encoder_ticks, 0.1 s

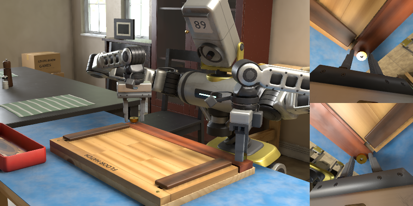R joints 108 41 -80 117 -68 103 -153, 341 -129 916, 0 0 -100, 80 -60 0, 42. L joints 137 67 -117 111 -68 99 154, 373 314 918, 0 0 -100, -92 -39 0, 42. Torso joints 226. Base. Camera 1230 859 1287, -69 -69 -23, -71 71 1
3273,2509,1138,3382,1279,3214,310,42,3605,2807,718,3309,1274,3179,3804,42,226,0,0,2048

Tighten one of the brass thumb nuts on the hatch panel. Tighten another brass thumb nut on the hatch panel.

3273,2509,1138,3382,1279,3214,310,2,3603,2808,718,3310,1272,3178,3801,2,226,0,0,2048
